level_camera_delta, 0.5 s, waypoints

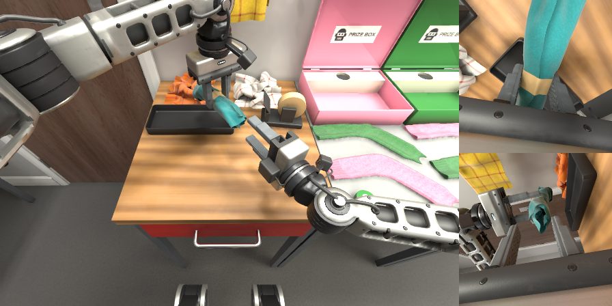R 51 314 303, -53 0 85, 0 100 0, 46. L -30 317 416, 0 100 0, -82 0 -57, 36. Base. Head 0 52. Camera 1249, 0 79 62, 100 0 0

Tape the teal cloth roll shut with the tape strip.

R517497492500500500500 L475507522500470500494
